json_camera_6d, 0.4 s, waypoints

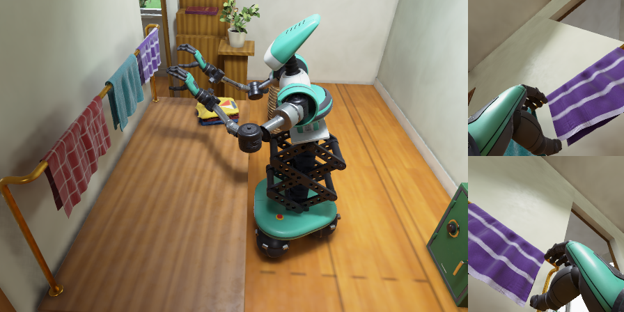R -280 -514 1743, -100 -4 0, 3 -80 -60, 73, tips 15 3 125, 21 91 125, 4 91 126, -13 91 122, -28 93 108. L -290 -354 1537, -99 -8 8, -2 82 58, 73, tips 15 -3 124, 21 -91 125, 4 -90 125, -13 -91 121, -27 -93 108. Base. Camera 1737, 2 -81 -59
{"right": {"position": [-0.280, -0.514, 1.743], "rotation": [-0.025, 0.602, -0.798, 0.029, -0.798, -0.602], "gripper": 0.073, "thumb": [0.015, 0.003, 0.125], "index": [0.021, 0.091, 0.125], "middle": [0.004, 0.091, 0.126], "ring": [-0.013, 0.091, 0.122], "little": [-0.028, 0.093, 0.108]}, "left": {"position": [-0.290, -0.354, 1.537], "rotation": [0.108, -0.570, 0.814, -0.019, 0.818, 0.575], "gripper": 0.073, "thumb": [0.015, -0.003, 0.124], "index": [0.021, -0.091, 0.125], "middle": [0.004, -0.090, 0.125], "ring": [-0.013, -0.091, 0.121], "little": [-0.027, -0.093, 0.108]}, "base": [0.000, 0.000, 0.000]}

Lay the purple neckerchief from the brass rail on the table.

{"right": {"position": [-0.285, -0.518, 1.741], "rotation": [-0.038, 0.600, -0.799, 0.083, -0.795, -0.600], "gripper": 0.073, "thumb": [0.015, 0.004, 0.125], "index": [0.021, 0.091, 0.125], "middle": [0.004, 0.090, 0.125], "ring": [-0.013, 0.091, 0.122], "little": [-0.028, 0.093, 0.108]}, "left": {"position": [-0.297, -0.356, 1.533], "rotation": [0.098, -0.572, 0.815, -0.074, 0.812, 0.579], "gripper": 0.073, "thumb": [0.015, -0.003, 0.124], "index": [0.021, -0.091, 0.125], "middle": [0.004, -0.090, 0.125], "ring": [-0.013, -0.091, 0.121], "little": [-0.027, -0.092, 0.108]}, "base": [0.000, 0.000, 0.000]}
